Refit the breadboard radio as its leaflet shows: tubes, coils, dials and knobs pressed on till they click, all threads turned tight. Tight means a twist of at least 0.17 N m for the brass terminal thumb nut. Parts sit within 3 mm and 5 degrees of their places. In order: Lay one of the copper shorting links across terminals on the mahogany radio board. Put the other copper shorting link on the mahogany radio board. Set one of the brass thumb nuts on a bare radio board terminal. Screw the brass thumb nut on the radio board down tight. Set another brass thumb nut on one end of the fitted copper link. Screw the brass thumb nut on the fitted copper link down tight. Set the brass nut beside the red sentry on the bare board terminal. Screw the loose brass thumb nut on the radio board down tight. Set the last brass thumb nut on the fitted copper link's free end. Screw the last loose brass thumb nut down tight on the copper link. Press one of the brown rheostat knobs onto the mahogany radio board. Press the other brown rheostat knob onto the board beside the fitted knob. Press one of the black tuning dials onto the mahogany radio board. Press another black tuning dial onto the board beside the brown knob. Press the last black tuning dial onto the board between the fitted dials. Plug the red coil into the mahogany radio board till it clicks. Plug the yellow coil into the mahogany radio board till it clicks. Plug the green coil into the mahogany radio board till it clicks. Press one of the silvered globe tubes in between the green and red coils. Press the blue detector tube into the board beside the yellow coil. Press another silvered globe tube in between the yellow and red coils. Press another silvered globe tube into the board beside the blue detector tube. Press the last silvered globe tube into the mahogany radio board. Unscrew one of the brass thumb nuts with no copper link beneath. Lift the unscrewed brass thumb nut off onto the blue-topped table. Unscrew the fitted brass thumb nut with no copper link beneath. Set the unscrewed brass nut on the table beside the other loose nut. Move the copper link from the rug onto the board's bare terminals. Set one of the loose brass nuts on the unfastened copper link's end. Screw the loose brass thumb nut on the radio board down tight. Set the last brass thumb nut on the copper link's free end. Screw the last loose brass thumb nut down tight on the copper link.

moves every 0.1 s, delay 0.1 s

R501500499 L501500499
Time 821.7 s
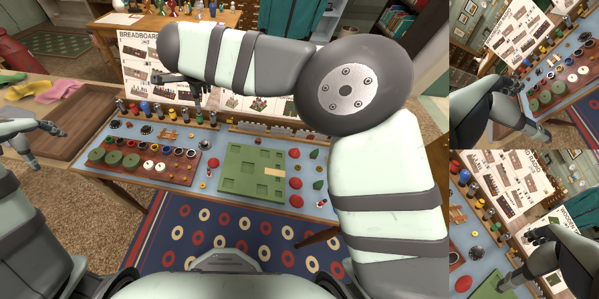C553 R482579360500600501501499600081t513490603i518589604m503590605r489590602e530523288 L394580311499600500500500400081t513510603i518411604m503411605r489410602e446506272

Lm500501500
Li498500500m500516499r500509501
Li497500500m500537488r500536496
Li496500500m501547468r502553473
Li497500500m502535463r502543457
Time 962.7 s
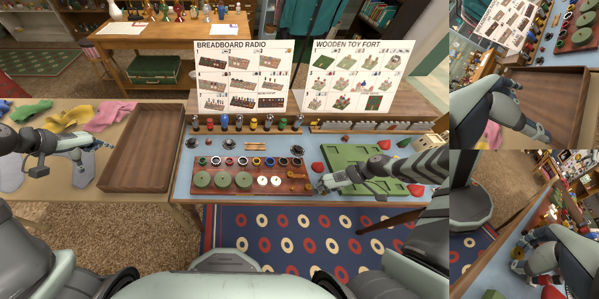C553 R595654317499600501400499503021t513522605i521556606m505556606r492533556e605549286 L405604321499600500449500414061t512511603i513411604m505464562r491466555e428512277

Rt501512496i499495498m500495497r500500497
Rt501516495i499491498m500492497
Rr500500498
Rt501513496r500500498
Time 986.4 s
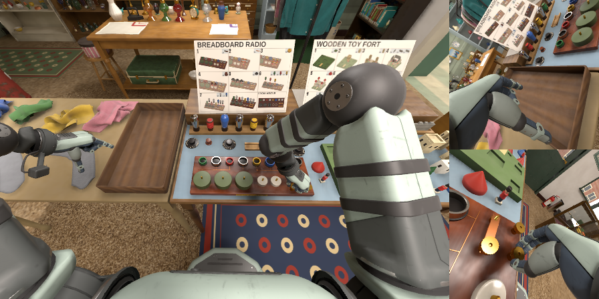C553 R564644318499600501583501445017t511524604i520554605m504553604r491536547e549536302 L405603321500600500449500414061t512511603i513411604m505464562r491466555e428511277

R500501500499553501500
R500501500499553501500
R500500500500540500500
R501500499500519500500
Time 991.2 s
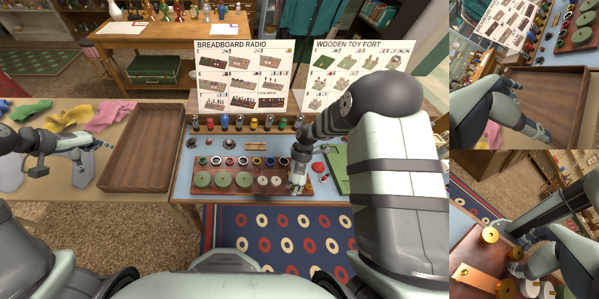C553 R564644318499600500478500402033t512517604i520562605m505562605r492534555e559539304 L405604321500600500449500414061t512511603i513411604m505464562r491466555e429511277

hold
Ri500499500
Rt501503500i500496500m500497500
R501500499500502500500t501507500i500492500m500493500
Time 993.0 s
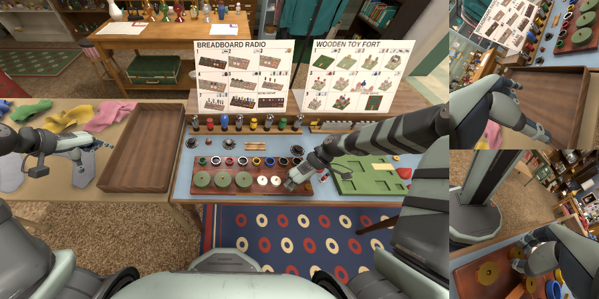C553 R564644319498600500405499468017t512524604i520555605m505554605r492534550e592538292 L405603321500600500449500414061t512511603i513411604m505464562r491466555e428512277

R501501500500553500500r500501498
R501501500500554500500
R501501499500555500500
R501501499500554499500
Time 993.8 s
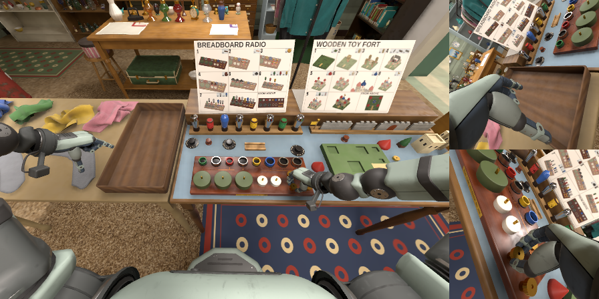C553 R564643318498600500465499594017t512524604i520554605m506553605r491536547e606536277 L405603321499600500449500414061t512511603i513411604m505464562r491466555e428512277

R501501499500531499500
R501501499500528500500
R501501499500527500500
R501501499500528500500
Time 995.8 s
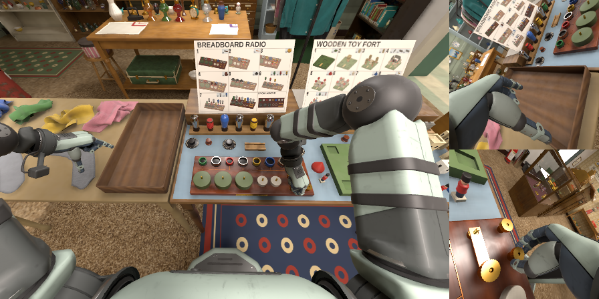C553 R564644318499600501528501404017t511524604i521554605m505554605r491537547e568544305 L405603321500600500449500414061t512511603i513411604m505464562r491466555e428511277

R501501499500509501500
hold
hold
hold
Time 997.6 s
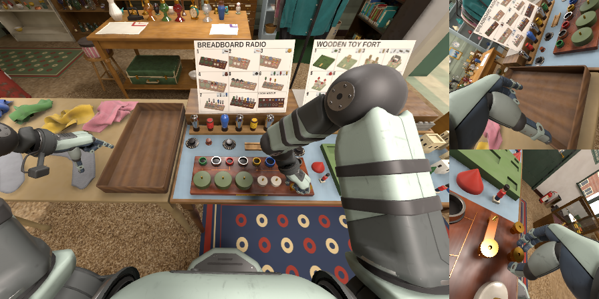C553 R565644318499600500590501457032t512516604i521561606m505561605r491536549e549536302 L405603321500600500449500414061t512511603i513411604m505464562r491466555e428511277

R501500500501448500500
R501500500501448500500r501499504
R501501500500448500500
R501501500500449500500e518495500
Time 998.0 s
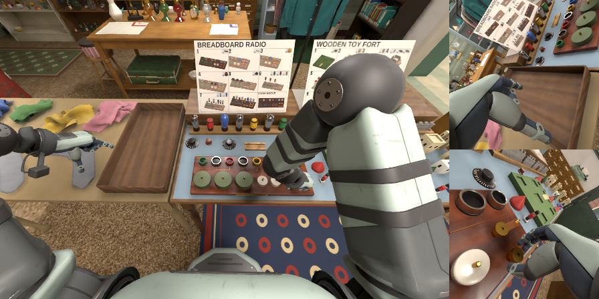C553 R565644318499600500594501533034t512516604i520562606m505562605r491534554e542531298 L405603321500600500449500414061t512511603i513411604m505464562r491466555e428511277

R501501500501451501500
R501500500501458501500
R501500500501467500500
R501501500500472500500
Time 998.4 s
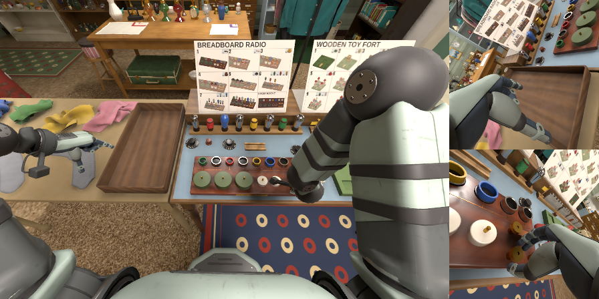C553 R565644317498600500552501586034t512516604i520562606m506562605r492534555e555529298 L405604321500600500449500414061t512511603i513411604m505464562r491466555e428512277

R501501500500474500500
R501501500500473500500
R501501500500473500500e574511467
R501501500500472500500
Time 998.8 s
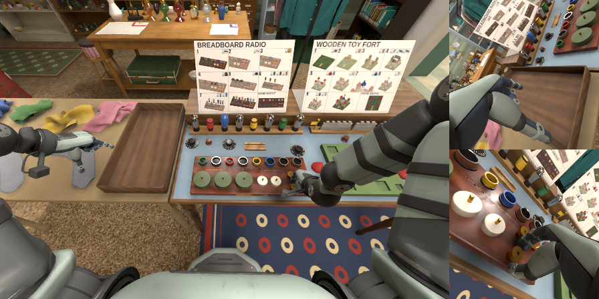C553 R565644318499600500515500599034t512516604i520562606m506562605r492534555e582529291 L405604321500600500449500414061t512511603i513411604m505464562r491466555e428512277

R500500500501471500500
R499500500501464500500
R500501500500456500500
R500501500500450500500
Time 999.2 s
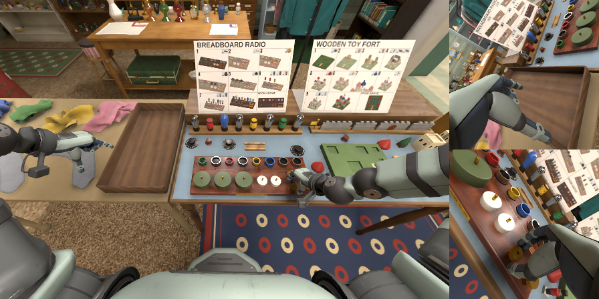C553 R564643319499600501472499596034t512516604i520562606m506562605r492534555e604535278 L405603321500600500449500414061t512511603i513411604m505464562r491466555e428512277

R500501500500447500500
R500501499500446500500
R499500499500446500500
R499501499500446500500
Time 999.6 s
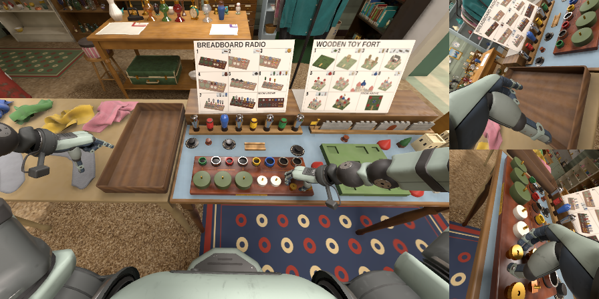C553 R564644319499600501414499551034t512516604i520562606m506562605r492534555e605536278 L405603321499600500449500414061t512511603i513411604m505464562r491466555e428512277

R499501499500447500500
R498501498500447500500
R498501498499447500500
R498501498499447500500
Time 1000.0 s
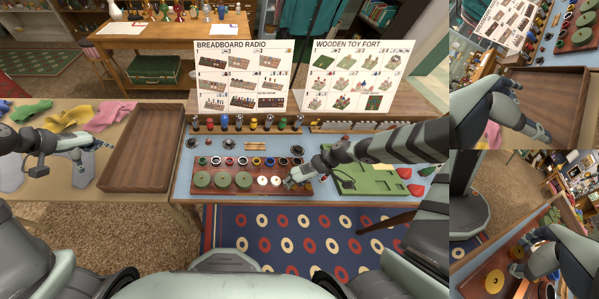C553 R564644319499600502403499476034t512516604i520562606m506562605r492534555e593537290 L405603321499600500449500414061t512511603i513411604m505464562r491466555e428512277

R499500498500447500500
R500500498500447500500
R500501498500448499500
R499501498500462500500
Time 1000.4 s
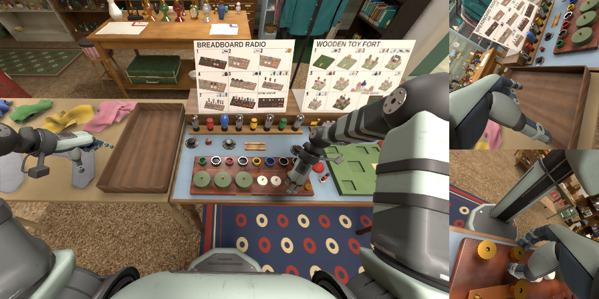C553 R564644318498600501448500415034t512516604i520562606m506562605r492534555e570539302 L405603321499600500449500414061t512511603i513411604m505464562r491466555e428511277

R499500499500483500500
R501501499
hold
Ri500498499m500499500
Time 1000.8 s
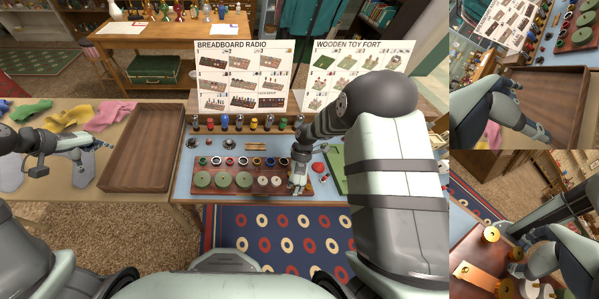C553 R564644318499600501480500402034t512516604i520562606m506562605r492534555e557540304 L405604321500600500449500414061t512511603i513411604m505464562r491466555e428511277

R500501499500501500500t500504500i500494499m500496500
R500501499500502500500t500507500i500491500m500492500
R501501499t500510500i500491500m500490500
Rt500509500i500496500m500495500
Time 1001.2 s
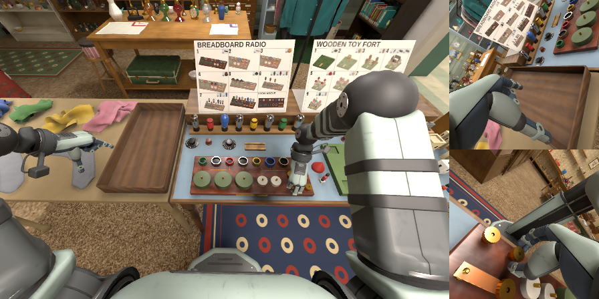C553 R564644318499600500478500402026t512519604i520557605m506558605r492534555e557540304 L405603321500600500449500414061t512511603i513411604m505464562r491466555e428511277

Rt500499500i500499499m500499499
Rt501506498i499495499m500496498r500500499
Rt502513496i498492498m499492497r500500497
R501501499500501500500t502517494i498490497m499490496
R501501500500516500500t502516495i499490497
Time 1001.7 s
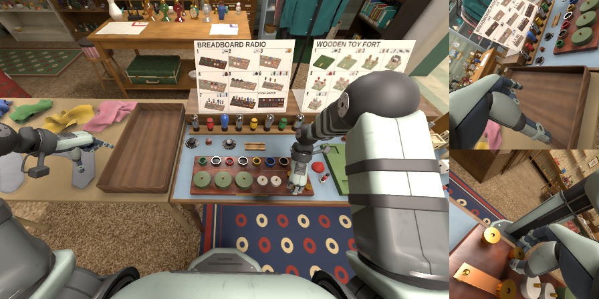C553 R564644318499600500478500403019t512523604i520555606m505555605r492534554e558540304 L405603321500600500449500414061t512511603i513411604m505464562r491466555e428511277

R501501500500537500500t502517495i499489497m500490496r500500498
R501500500501550500500r500500498
R501500500501554500500r500500498
R501500500500554500500t503516495r500500498
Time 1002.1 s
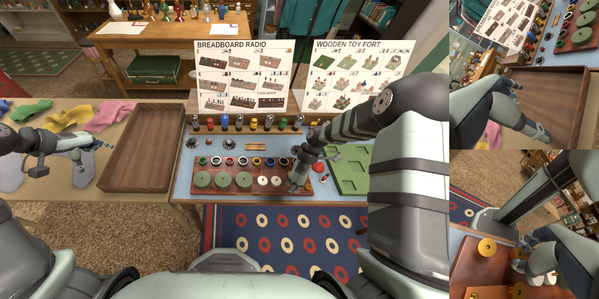C553 R564644318499600501438500422017t511524604i521554605m505554605r492534551e574539301 L405603321500600500449500414061t512511603i513411604m505464562r491466555e428512277

R502500501500554501500
R502501501501553500500r500500498e546496466
R502501501501554500500
R502500500500554500500
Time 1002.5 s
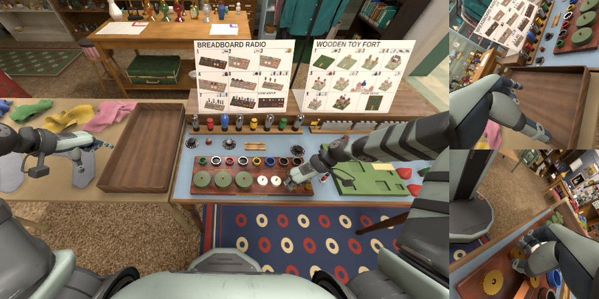C553 R564644318499600501400499497017t512524604i521554606m505554605r492534549e599537285 L405603321500600500449500414061t512511603i513411604m505464562r491466555e428512277

R502501500500554500500r499501499
R502501500500554499500
R503500500500554499500
R503501500501553499500
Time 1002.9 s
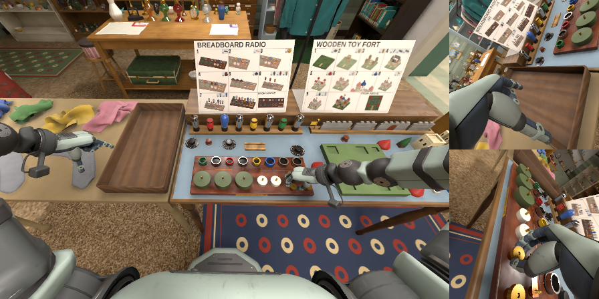C553 R564644318498600500421499561017t513524604i521554606m505554605r491535548e606536277 L405603321500600500449500414061t512511603i513411604m505464562r491466555e428512277

R502501499501551499500i497488496r500501499
R502501499500544499500m500493497
R502501499500535500500
R501501499500529500500
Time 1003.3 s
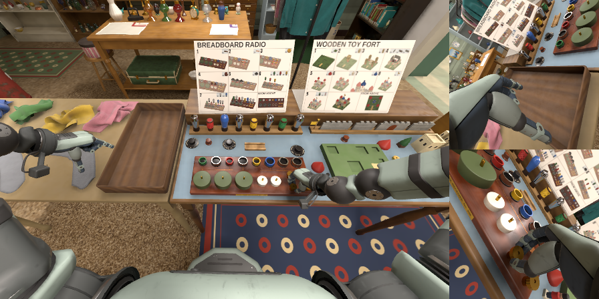C553 R565644318499600500487500599017t512524604i520554606m505552604r491536547e598533283 L405604321499600500449500414061t512511603i513411604m505464562r491466555e428512277

R501501498500528499500
R501501498500527499500
R500501499500527500500
R500500499500527500500t506516495m499497499
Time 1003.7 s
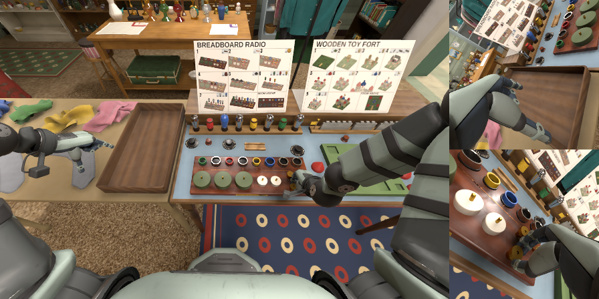C553 R565644318499600500521500598015t510524604i520554606m506551604r491536547e578529293 L405604321499600500449500414061t512511603i513411604m505464562r491466555e428512277

R500500499500527500500t506515496
R500500499501522500500t508516495
R500500499501512500500i498488496
Rt509516495
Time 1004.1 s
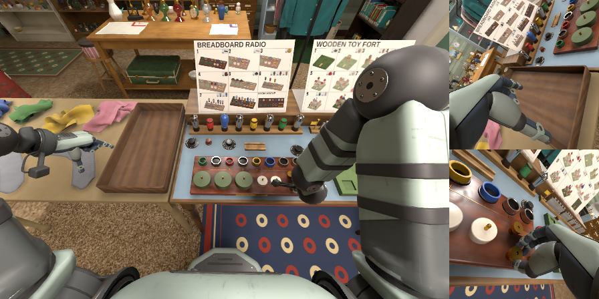C553 R565644317499600500554500584014t508525604i520554606m505550604r491536547e553530298 L405604321499600500449500414061t512511603i513411604m505464562r491466555e428511277

hold
hold
R498501501500518500500t510523491i497484494m500496499
R497501501500535501500t510525489i497482493m500495498
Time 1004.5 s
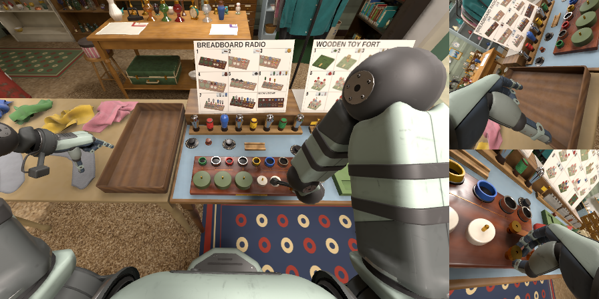C553 R565644317499600501557500582013t509526603i520554606m505549603r491536547e551530299 L405603321499600500449500414061t512511603i513411604m505464562r491466555e428512277

R495500502500543501500t511527489i497481493m500491496
R495501503500544501500m500491496
R495500505501545501500t515522490m500494497
R494500506501542501500t509516494i499487496m500497499
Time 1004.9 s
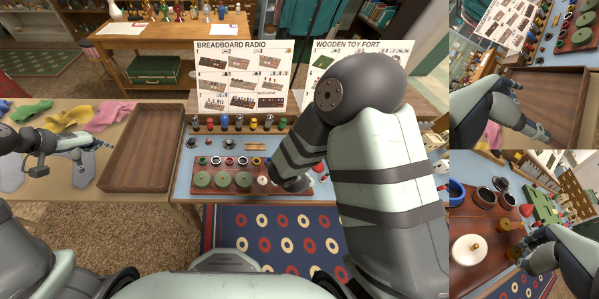C553 R565644317499600499592501540004t505531602i519552605m505544602r491536547e542532299 L405603321499600500449500414061t512511603i513411604m505464562r491466555e428512278

R494500506501526501500t509509497i500491497m500500501
R495500507501510501500t509503500i500494498m500502501
Rt508496502i500495498m500502500
Rt508494503i500496499m500502501
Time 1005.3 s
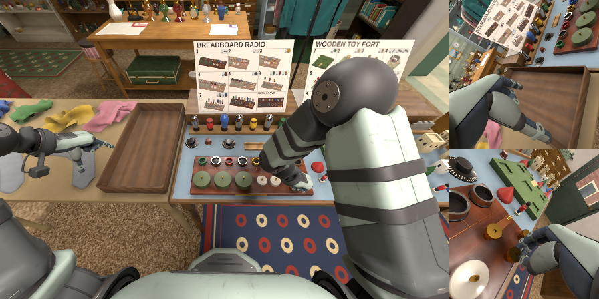C553 R565644317500600500600500501000t504537600i520551605m505546603r491536547e542533300 L404603321499600500449500414061t512511603i513411604m505464562r491466555e428512278

R495501506501502502500t508491503i500497499m500503501r500500501
R494501507501514502500t508490504i499498499r500499502
R494501508501528501500m500502501r500499503
R494501509501536501500t509492504i499496499m500499500
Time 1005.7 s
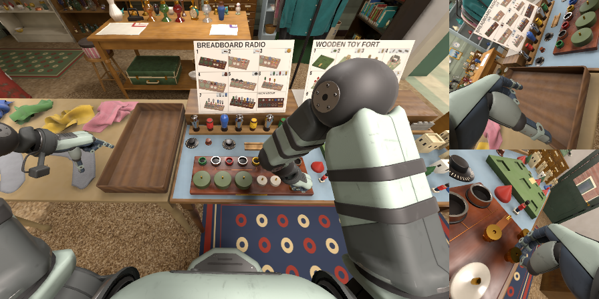C553 R565644317500600499600500492000t503538599i520551605m505549604r491536548e543534301 L404603321499600500449500414061t512511603i513411604m505464562r491466555e428512278

R494500510501535502500t510495503i499494499m500497499
R495501509501522502500t511494503r500501499
R496501508502509501500t511492504i499494498r500501498
Rt511491505i499495498m500497499
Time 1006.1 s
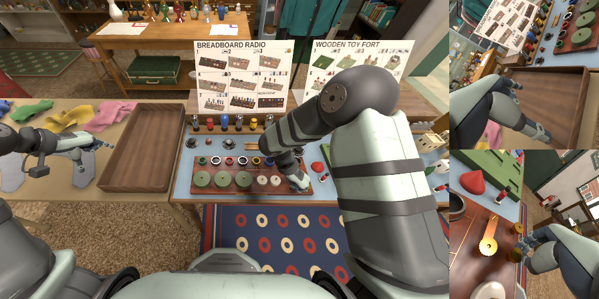C553 R564644318500600499587499451000t501540598i520552606m505551605r491535550e548537303 L405603321499600500449500414061t512511603i513411604m505464562r491466555e428512278

Rt511490505
R497502508501499502500t510489505m500498499
R497502508501495502500t509486505i500499499m500501499r500499502
R497502507501493502500t510480507i500506500m500508500r500499504
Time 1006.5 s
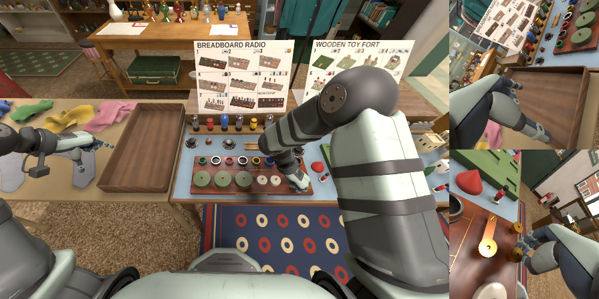C553 R564644318500600499586499449000t501540598i520553606m505551605r491536548e548538303 L405603321499600500449500414061t512511603i513411604m505464562r491466555e428512278

R497502507501494501500t509476507i500510500m500512500r500499505
R499502505501498501500t511475506i500510500m500510500r500499505
R501498500501503502500t512474505i500506500r500499504
R507490493500507501500t508487501m500502500
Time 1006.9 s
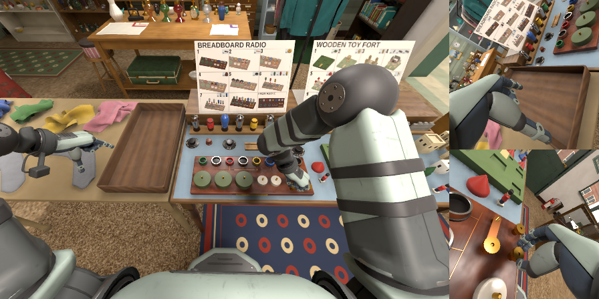C553 R564643320500600500589500455026t507523603i520562606m505562605r491535553e547537302 L405604321500600500449500414061t512511603i513411604m505464562r491466555e428512278

R520485488t502498500
R535487486500502500500t500503500
R546490491t499503500
R551492498t499502500
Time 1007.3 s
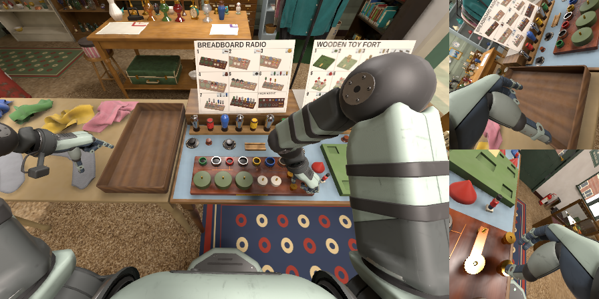C553 R572638316499600500586501450039t514513604i520564606m505564605r491534555e554531299 L405603321500600500449500414061t512511603i513411604m505464562r491466555e428511277

R552492503
R552492506
R552493510
R552494512500498500500
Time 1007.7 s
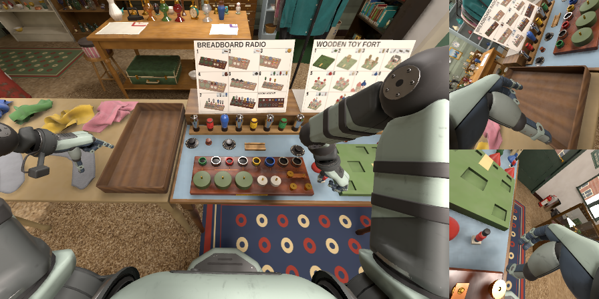C553 R593635317499600500586501450037t513514604i520564606m505564605r491534555e564529297 L405603321500600500449500414061t512511603i513411604m505464562r491466555e428512277

R551495513500487500500
R551496514501476500500
R551496515501469500500
R551496517501466499500
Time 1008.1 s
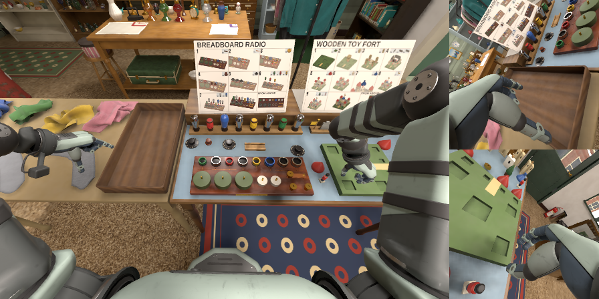C553 R615633322498600500594501465037t513514604i520564606m505564605r491534555e572529295 L405604321500600500449500414061t512511603i513411604m505464562r491466555e428511277

R549498519501465499500
R548499521501465500500
R548500524501465500500
R546502525501465500500
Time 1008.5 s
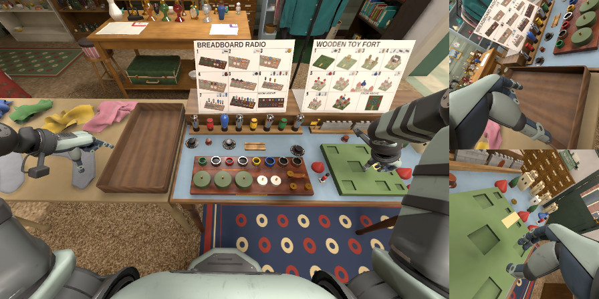C553 R636632331499600500599501514037t513514604i520564606m505564605r491534555e583530291 L405603321500600500449500414061t512511603i513411604m505464562r491466555e428512277

R542504525501468500500
R536505524501471500500
R527505521501477500500
R519505516501482500500
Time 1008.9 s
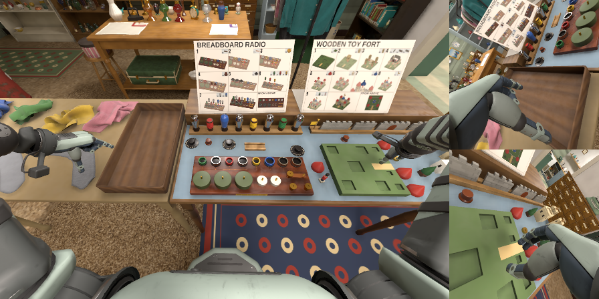C553 R654633341499600500582501557037t513514604i520564606m505564605r491534555e596538288 L405603321499600500449500414061t512511603i513411604m505464562r491466555e428512277

R509503509501490500500
hold
hold
hold
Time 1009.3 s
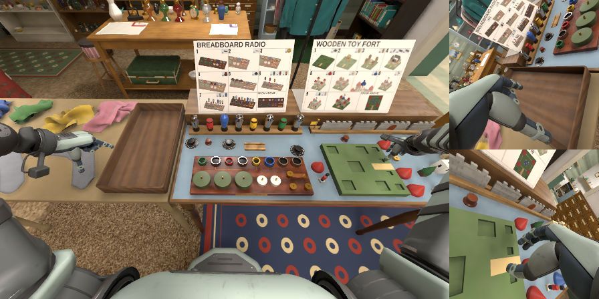C553 R659634346499600501572500569037t513514604i520564606m505564605r491534555e601544287 L404603321499600500449500414061t512511603i513411604m505464562r491466555e428512277

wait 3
R499500500
hold
R499500499
hold
hold
B501496500
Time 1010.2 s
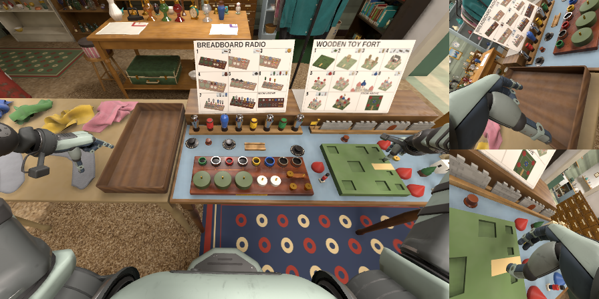C553 R659634346499600501572500569037t513514604i520564606m505564605r491534555e601544287 L405603321499600500449500414061t512511603i513411604m505464562r491466555e428512277

B504485500
B508470500
B512457500
B515450500
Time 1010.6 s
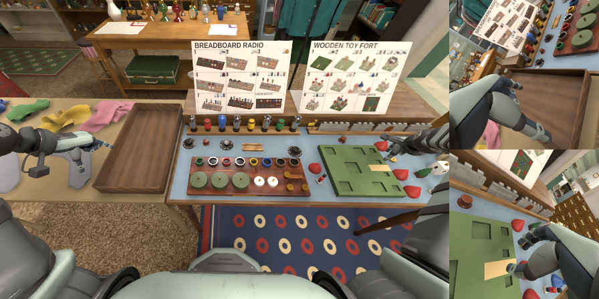C553 R660632346500600501572499569037t513514604i520564606m505564605r491534555e603544288 L405604321500600500449500414061t512511603i513411604m505464562r491466555e430512278

B515449500
B513454500
B509466500
B505480500
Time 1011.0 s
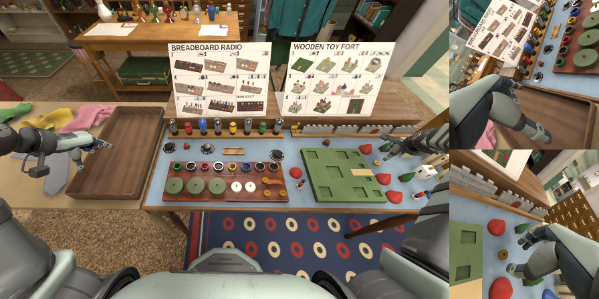C553 R658634346499600501572500569037t513514604i520564606m505564605r491534555e600544287 L404603321499600500449500414061t512511603i513411604m505464562r491466555e427512277

hold
hold
hold
hold
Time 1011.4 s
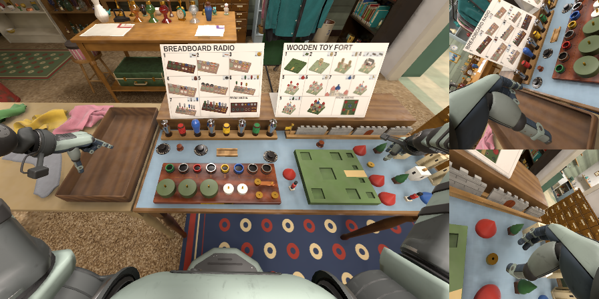C553 R658633346499600501572500569037t513514604i520564606m505564605r491534555e601543287 L404603321499600500449500414061t512511603i513411604m505464562r491466555e428512277

hold
hold
hold
hold
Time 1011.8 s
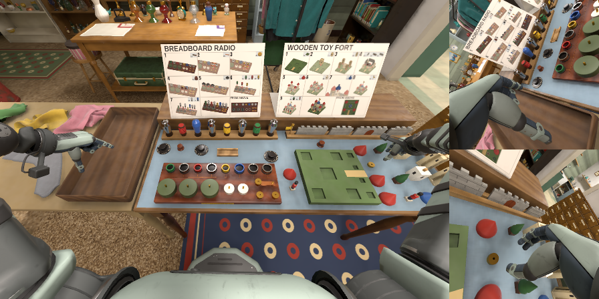C553 R659634346499600501572500569037t513514604i520564606m505564605r491534555e601544287 L404603321499600500449500414061t512511603i513411604m505464562r491466555e428512277

R499507500
R498513501
R498516501
R498514502500499500500
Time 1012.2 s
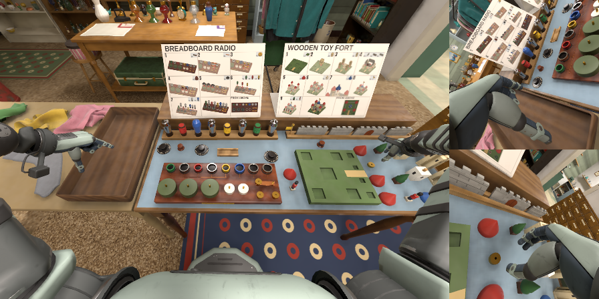C553 R658636346499600501572500569037t513514604i520564606m505564605r491534555e601545288 L405603321499600500449500414061t512511603i513411604m505464562r491466555e428512277

R498509500
R499503499
hold
hold
